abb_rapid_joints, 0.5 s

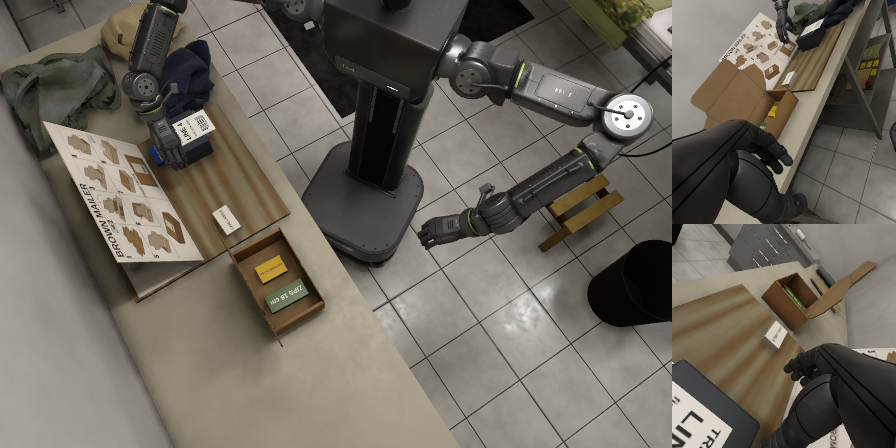R joints 25 83 -49 93 119 -46 -75, 431 -417 946, 7 -4 -100, 49 87 0, 81, tips 12 -9 104, 18 88 105, 3 87 105, -10 88 102, -24 87 86. L joints 20 101 -42 128 113 -36 -47, 350 299 1037, 0 0 -100, -47 88 0, 30, tips 13 -18 104, 18 -61 106, 3 -61 105, -10 -61 102, -23 -63 92. Torso joints 827. Base. Camera 840 242 2189, -32 -14 -94, -47 88 3
T_ROB_R: MoveAbsJ [25.4,83.0,-49.0,92.8,118.9,-45.5,-74.6], vmax, fine, tool0;
T_ROB_R: g_MoveTo 80.6;
T_ROB_R: Set_thumb [12.2,-8.8,103.8];
T_ROB_R: Set_index [17.7,87.6,104.5];
T_ROB_R: Set_middle [3.1,87.1,105.4];
T_ROB_R: Set_ring [-10.2,87.7,102.3];
T_ROB_R: Set_little [-23.8,86.7,86.5];
T_ROB_L: MoveAbsJ [20.3,100.9,-42.3,128.4,113.5,-36.5,-46.9], vmax, fine, tool0;
T_ROB_L: g_MoveTo 30.4;
T_ROB_L: Set_thumb [12.9,-17.8,104.4];
T_ROB_L: Set_index [17.9,-60.8,105.6];
T_ROB_L: Set_middle [3.1,-60.9,105.0];
T_ROB_L: Set_ring [-10.4,-60.8,102.2];
T_ROB_L: Set_little [-23.1,-62.9,91.8];
Set_torso [826.7];
Set_base [0.0,0.0,0.0];

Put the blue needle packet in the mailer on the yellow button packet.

T_ROB_R: MoveAbsJ [27.6,76.4,-46.0,67.7,125.1,-63.5,-90.2], vmax, fine, tool0;
T_ROB_R: Set_thumb [12.3,-8.8,103.7];
T_ROB_R: Set_index [17.6,87.8,104.5];
T_ROB_R: Set_middle [3.2,87.2,105.4];
T_ROB_R: Set_ring [-10.2,87.7,102.2];
T_ROB_R: Set_little [-23.6,86.3,86.6];
T_ROB_L: MoveAbsJ [20.3,101.0,-42.3,128.4,113.5,-36.5,-46.9], vmax, fine, tool0;
T_ROB_L: g_MoveTo 30.0;
T_ROB_L: Set_thumb [13.0,-17.7,104.4];
T_ROB_L: Set_index [17.9,-60.1,105.6];
T_ROB_L: Set_ring [-10.4,-60.7,102.2];
T_ROB_L: Set_little [-22.8,-63.2,91.8];
Set_base [0.1,-0.1,0.0];
